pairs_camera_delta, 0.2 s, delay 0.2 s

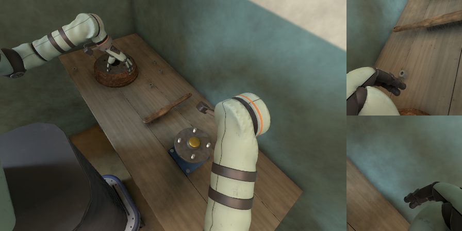R 166 51 482, -10 57 82, 78 -46 41, 81, tips 13 -10 103, 18 89 104, 3 90 105. L -239 -196 755, -23 60 77, -97 -5 -25, 75, tips 12 4 104, 18 -83 106, 3 -83 105. Base. Camera 632, 10 -57 -82

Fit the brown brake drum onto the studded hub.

R: position x=+0 y=+0 z=+0 thumb thumb_x=+0 thumb_y=+0 thumb_z=+0 | L: position x=-64 y=-61 z=+25 rotation rx=+2.8 ry=-16.0 rz=-16.0 grip=-1 thumb thumb_x=+0 thumb_y=+0 thumb_z=+0 index index_x=+0 index_y=+0 index_z=+0 middle middle_x=+0 middle_y=+0 middle_z=+0 | base forward=+0 left=+0 turn_left=+0.0
